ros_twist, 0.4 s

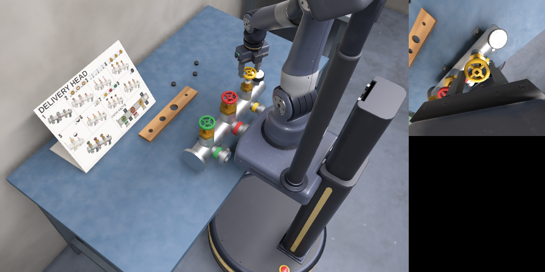R 286 -108 1034, 0 0 -100, -47 -88 0, 57. Base. Camera -166 812 2026, 33 -48 -81, -81 -59 2

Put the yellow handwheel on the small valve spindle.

twist: {linear: {x: -0.001, y: 0.000, z: -0.021}, angular: {x: 0.00, y: 0.00, z: 0.00}}
gripper: {position: 0.047}
cmd_vel: {linear: {x: 0.000, y: 0.000}, angular: {z: 0.000}}
